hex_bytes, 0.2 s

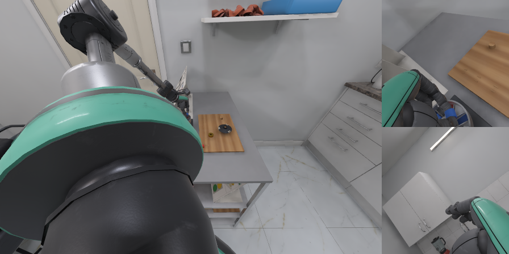R 553 -74 -81, 48 -4 88, 80 -40 -45, 96, tips 15 -12 123, 21 106 124, 4 106 125, -13 107 122, -28 104 102. L -40 435 644, 17 98 -8, -40 -1 -92, 2, tips 15 -35 124, 16 -59 125, 7 -45 62, -10 -43 56, -22 -41 51. Base. Head 63 40. Camera 568, -2 65 76, 100 3 0

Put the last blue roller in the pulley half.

8008008008008008000008008008008008008008008008008008008008008008007FE7FD82A8058007E4FFF800800800800800800800800800800800800800800800800800800800800
